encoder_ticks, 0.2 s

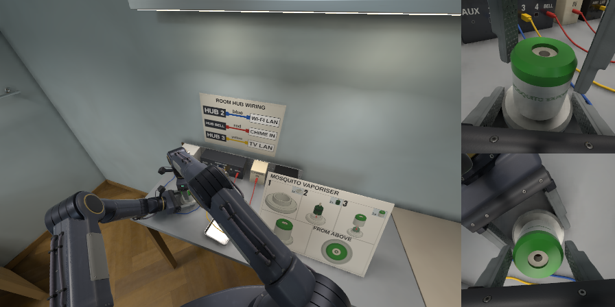R joints -35 81 -33 43 15 68 118, 613 53 73, 0 0 -100, 99 -15 0, 68. L joints 13 74 -1 72 71 53 36, 612 56 16, 28 -88 -38, -95 -30 0, 86. Torso joints 546. Base. Camera 56 -20 768, 73 -19 -66, -25 -97 0
1655,2969,1675,2533,2221,2827,3387,68,2190,2891,2035,2864,2855,2656,2459,86,546,0,0,2048

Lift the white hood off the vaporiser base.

1641,2980,1626,2529,2274,2838,3692,68,2191,2892,2036,2864,2856,2656,2457,77,546,0,0,2048
